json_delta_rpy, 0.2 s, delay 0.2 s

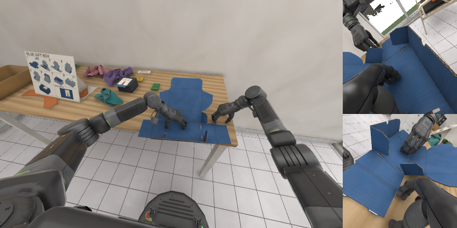R 569 -203 814, 1 0 -100, -7 100 0, 51, tips 15 14 124, 24 80 125, 6 80 125, -10 41 66, -22 39 60. L 480 62 816, 1 -1 -100, -14 99 -1, 81, tips 15 2 124, 21 -94 125, 4 -95 125, -12 -95 122, -27 -94 107. Base. Head 10 45. Camera 99 13 1358, 66 12 -74, 17 -99 -1

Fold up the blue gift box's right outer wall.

{"right": {"position": {"x": -20.1, "y": -1.5, "z": 23.4}, "rotation": {"roll": 5.8, "pitch": -0.2, "yaw": -2.0}}, "left": {"grip": 0.70}}
